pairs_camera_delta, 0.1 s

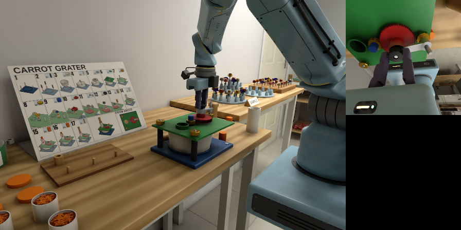R 101 -40 780, -3 96 29, 61 -21 77, 27. Camera 328, 2 -96 -28

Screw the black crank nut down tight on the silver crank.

position x=+4 y=+3 z=-6 rotation rx=-0.6 ry=+24.0 rz=+7.2 grip=-9
